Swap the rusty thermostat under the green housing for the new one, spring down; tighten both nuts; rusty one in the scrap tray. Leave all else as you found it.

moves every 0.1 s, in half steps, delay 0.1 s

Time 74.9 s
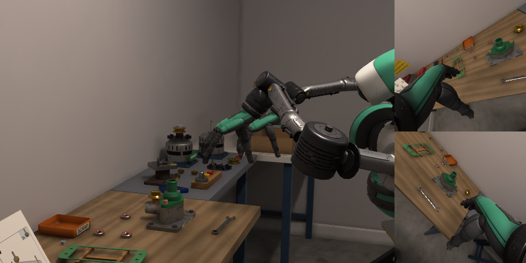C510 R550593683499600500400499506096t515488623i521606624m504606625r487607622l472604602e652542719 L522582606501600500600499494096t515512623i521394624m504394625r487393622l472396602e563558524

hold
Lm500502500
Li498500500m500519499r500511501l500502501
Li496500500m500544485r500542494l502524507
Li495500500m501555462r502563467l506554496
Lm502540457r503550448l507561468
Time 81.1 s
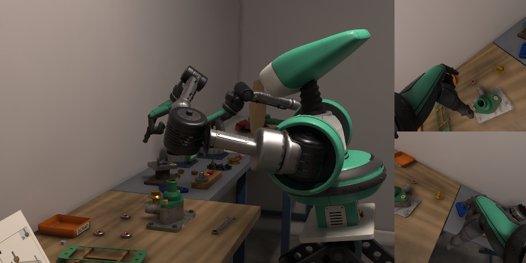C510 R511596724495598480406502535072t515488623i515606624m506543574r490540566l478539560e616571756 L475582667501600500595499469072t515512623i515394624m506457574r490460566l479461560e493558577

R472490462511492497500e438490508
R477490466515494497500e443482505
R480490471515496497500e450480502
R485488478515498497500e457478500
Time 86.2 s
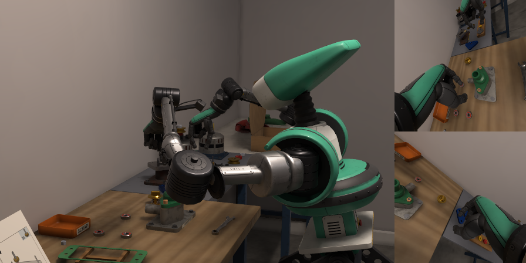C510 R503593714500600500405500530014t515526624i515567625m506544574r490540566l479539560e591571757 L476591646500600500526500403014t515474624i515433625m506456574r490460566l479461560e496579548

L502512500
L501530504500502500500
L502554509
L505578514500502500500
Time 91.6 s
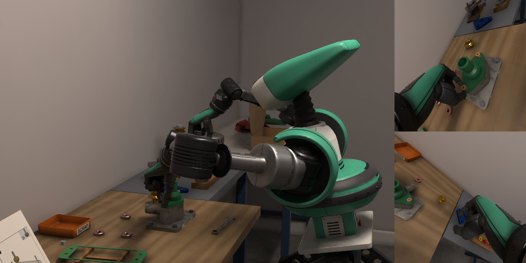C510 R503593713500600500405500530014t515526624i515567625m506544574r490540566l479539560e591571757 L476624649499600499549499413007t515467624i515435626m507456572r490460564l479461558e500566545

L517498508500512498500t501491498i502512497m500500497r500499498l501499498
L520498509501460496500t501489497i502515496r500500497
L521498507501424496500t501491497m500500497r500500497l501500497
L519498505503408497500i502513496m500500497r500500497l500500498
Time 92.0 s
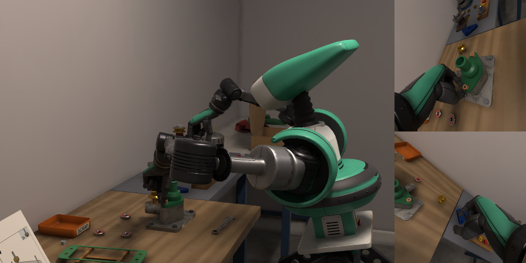C510 R502593713500600500405500530014t515526624i515567625m506544574r490540566l479539560e591571757 L476624650499600499542500409000t513462623i515437626m507456571r490460564l479460557e500568544

L513498505503400497500m500500497r500500497l500500498
L511498507502392499500t506493498i502514496m500500497r500500497l500500498e474470580
L509498506502386499500m500500497r500500497l500499498e475466603
L506496508502418500500m500500497l500499498e483478578
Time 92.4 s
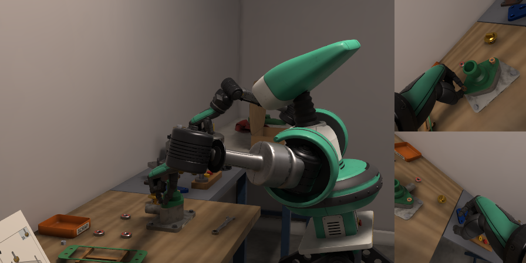C510 R503593713500600501405500530014t515526624i515567625m506544574r490540566l479539560e592570757 L477624649501600500586499449000t510460622i516440625m507456568r490460561l479460555e496563554

L504496507500464500500t507492498i502511496m500500497r500499498l500499498
Lm500500497l500499498
L503498505500498500500m500499498r499499499
hold
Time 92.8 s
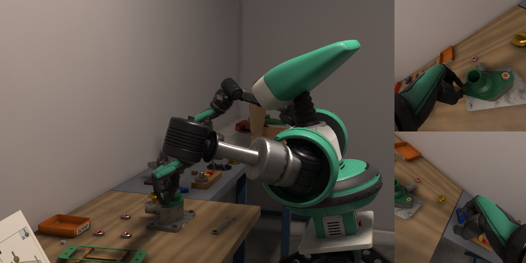C510 R503593713500600500405500530014t515526624i515567625m506544574r490540566l479539560e591571757 L478624649501600500600499493000t509460622i516441625m507456564r491459557l478459552e494560564

L502498507r499499499
L501498502500500500500
hold
Lr500499499
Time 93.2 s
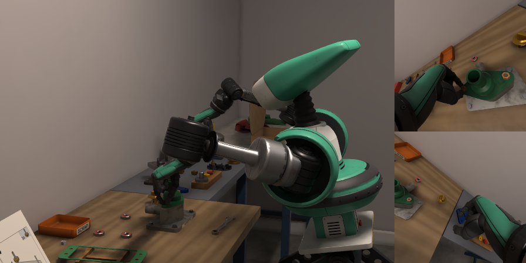C510 R503593713500600500405500530014t515526624i515567625m506544574r490540566l479539560e591571757 L478624649500600500600500493000t509460622i516442625m507455563r490458557l478458551e494560564

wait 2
L502500500500500500500
hold
L501498502
hold
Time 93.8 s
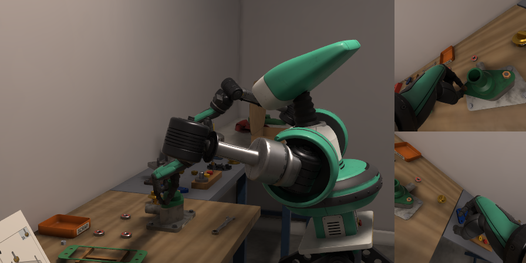C510 R503593714500600500405500530014t515526624i515567625m506544574r490540566l479539560e591571757 L478624649500600499600500492000t511460623i516442625m507455563r490457556l478458551e494560563

Lr500499500
Lt505495498i501508497m499500501r500500501l500500501
Lt505504500i500500499m499500504r500500503l501501504
Lt504512502i499493501m499502510r500502508l501502507
Lt504513502i499491501m500501509r500502505l500501504
Lt503511502i499492501r500501503
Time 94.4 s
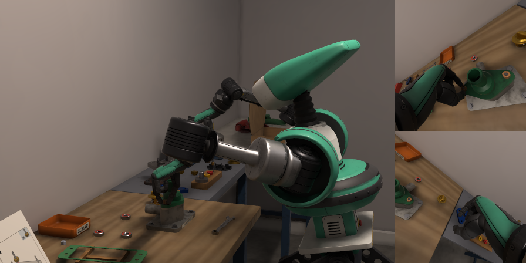C510 R503593714500600500405500530014t515526624i515567625m506544574r490540566l479539560e591571757 L478624649500600499600500492005t514467624i516438625m506457570r490459562l479460556e494560563

Lt501505500m500500502r500500502l500500502
Lt500501500i500499500m500500502l500500502
Lm500500501r500500502
L501498502r500500502l501501501
L502498509502500500500
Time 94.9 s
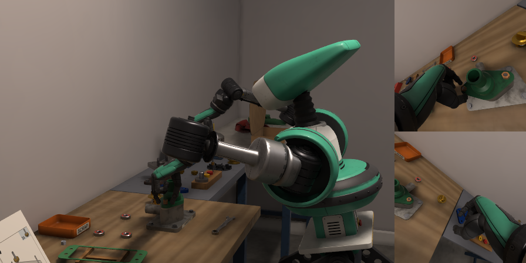C510 R503593714500600500405500530014t515526624i515567625m506544574r490540566l479539560e591571757 L478624649500600500600500493015t515474624i515432626m506457574r490459565l478460559e494560564

L502498509502528500500r500501501
L501498504500570500500
L500498498498596500500e521520414
L500498498500604500500
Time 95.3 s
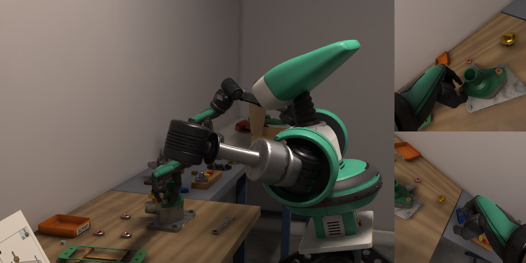C510 R503593714500600500405500530014t515526624i515567625m506544574r490540566l479539560e591571757 L478623651501600500595499470015t515474624i515432626m506456574r490460566l479461559e495562559

L500500500500602500500
L500500500500596500500e515524456
L500500500502580500500
L500500500502558500500
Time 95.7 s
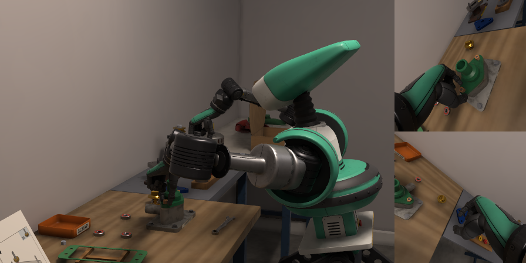C510 R503593714500600500405500530014t515526624i515567625m506544574r490540566l479539560e591571757 L478623651500600499551499414015t515474624i515432625m506456574r490460566l479461559e499567546

L498498500502536500500
hold
Lt500495500i500504500
L502500500t500495499i500505499r500500499
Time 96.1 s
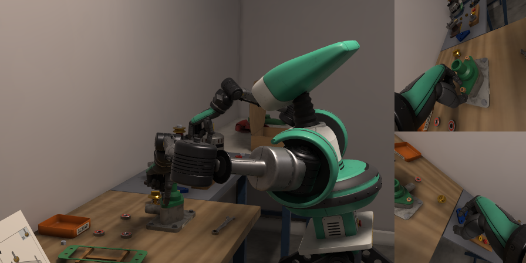C510 R503593714500600500405500530014t515526624i515567625m506544574r490540566l479539560e591571757 L478623651500600500524500403015t515474624i515433625m506456574r490460566l479461559e499570545

Lt500491498i501509498m500500497r500500498l500500498
Lt501487496i502513496r500500497l501500497
Lt500502501i500498501m500500501r500500501l500500501
Lt500499500i500499500m500500502r500500501l500500501
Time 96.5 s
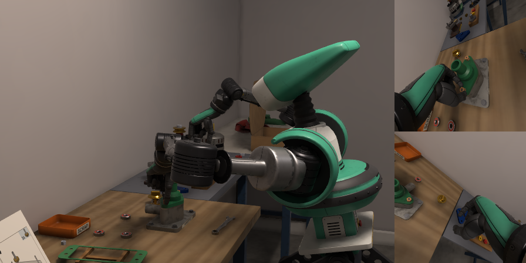C510 R503593714500600500405500530014t515526624i515567625m506544574r490540566l479539560e591571757 L478623651500600500524500403003t515467623i516441624m506456572r490460564l479461558e499570545

Lt500494499i500504499m500500498r500499498l500499499
Lt499501501i499498501m500500501r500500501l500500501
hold
Lt499503500i499495501r500500502
Lt500501500i500499500
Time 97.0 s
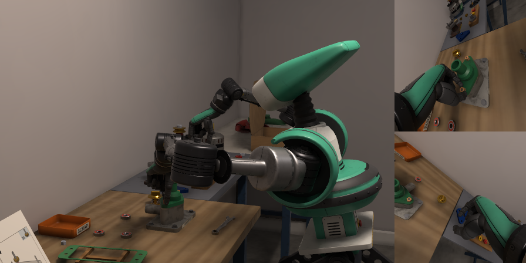C510 R503593714500600500405500530014t515526624i515567625m506544574r490540566l479539560e591571757 L478623651500600500524500403006t515468624i516439625m506457573r490460565l479461558e499570545

hold
L500500500500496500500
L500498498500486500500
L501498496500476500500
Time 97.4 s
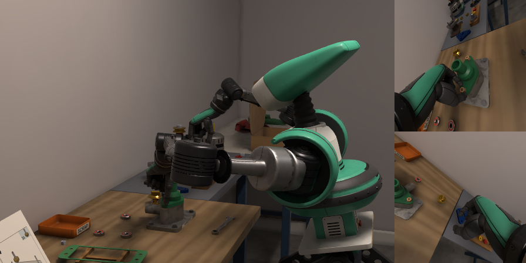C510 R503593714500600500405500530014t515526624i515567625m506544574r490540566l479539560e591571757 L478623651500600500527500404008t515470625i515437625m506457574r490460566l478461560e499570545

L499498496500476500500
L500500498500480500500t500496500i500503500
L500500500500476500500t500494500i500504500
L500500500500464500500i500505500
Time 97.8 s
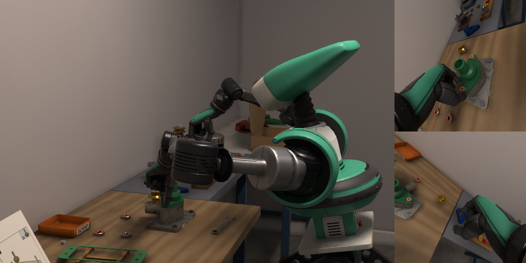C510 R503593714500600500405500530014t515526624i515567625m506544574r490540566l479539560e591571757 L478623650500600500542500409006t515468625i515438625m506457574r490460566l478461560e500569544

L500500500500438500500t501495499i501504499m500500499e493480519
L502498500500416500500t501491497i501508497m500500497r500500498l500499498
L502498500500404500500t502489496i502511496r500500497l501500497
L500498500500402500500t501491497i501510497m500500497r500500497l501499497e479468579
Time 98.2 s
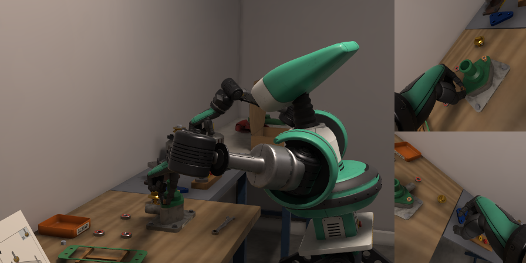C510 R503593714500600500405500530014t515526624i515567625m506544574r490540566l479539560e591572757 L478623650500600500580500440001t514464624i516441625m507456572r490460565l478461558e498565548

L500498500502402500500t502489496i502511496m500500497r500500497l501499497
L500498500500402500500m500500497r500500497
L502500500500402500500t502487496i502511496m500500497r500500497l500500498e485488595
L500498500500402500500m500500497r500500497l500500498
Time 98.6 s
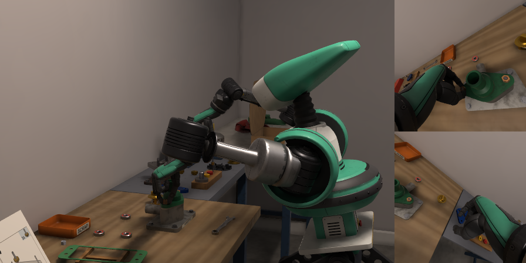C510 R503593714500600500405500530014t515526624i515567625m506544574r490540566l479539560e591571757 L478623650500600500600500507001t515465624i516442625m507456569r490460561l479460555e493561565

Re500502500 L502498500500402498500e507470592
L502500500499406498500t502491498i501507498e522444588
L500498500498430500500t501497499i500502499m500500501r500500501l500500501e525448568
L500498500500466500500t500501500i500499500e517468531
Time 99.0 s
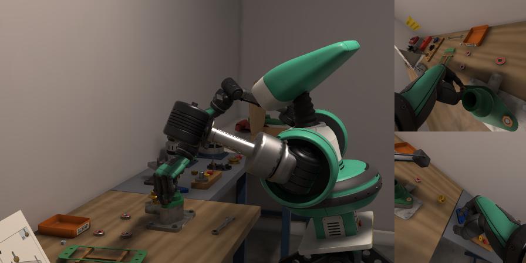C510 R503593714500600500405500530014t515526624i515567625m506544574r490540566l479539560e591571757 L478623650500600500573500568001t514465624i516442625m507456567r490460559l479460553e494554584

L500498500500530500500i500499500
L500502498498584500500t501502500i500498500e502484439
L500498498498610500500
L500498498500616500500
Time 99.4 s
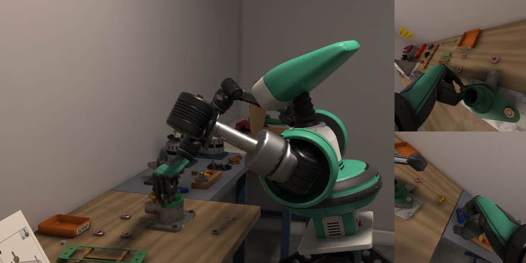C510 R503593714500600500405500530014t515526624i515567625m506544574r490540566l479539560e591571757 L478623650500600500590500543005t515467624i516439625m507456568r490460560l478460554e497549582

L502500500500616500500i499500500
L500500500500616500500i500501500
L500498500500614500500t500501500m500500501r500500501e517534395
L500498498500610502500i500499500m500500502r500500502l500500502
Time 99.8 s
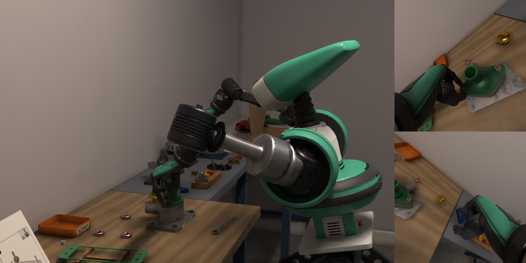C510 R503593714500600500405500530014t515526624i515567625m506544574r490540566l479539560e591571757 L478623650501600499592499461006t515468624i516439625m507456568r490460560l478460554e498553560

L500498498500600502500r500500503l501501503
L500498500502590500500m500500502
L500498502502578499500t500495500i499499500m499500505r500500504l500501504e504524474
L498498501502558499500t500496499i500503499m499500504l500500502
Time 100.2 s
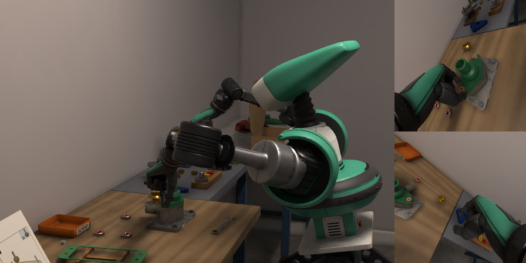C510 R503593714500600500405500530014t515526624i515567625m506544574r490540566l479539560e591571757 L478623650500600499545500411007t515469624i516438625m507456570r490460563l479461557e501560546

L498498500502524500500t501492498i501508498m500500501r500499500l500500499
L500500498500474500500t501489496i502512496m500500497r500500497
L500500500500434500500t501491497i501508498l501500497
L502500500500412500500i501508498m500500497r500500497
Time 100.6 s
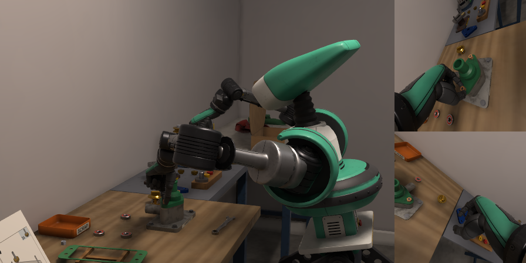C510 R503593714500600500405500530014t515526624i515567625m506544574r490540566l479539560e591571757 L478623650500600500543500410001t515464623i516441624m506456571r491460563l479461557e501561545

L502498500502404500500t501491497i501509497m500500497r500500497l501499498
L500500500502398500500m500500497l500500498
L500500500502392500500t502490497i502511496m500500497r499500497l500500498e483466588
L500500500500388500500t501490497m500500497l500500498
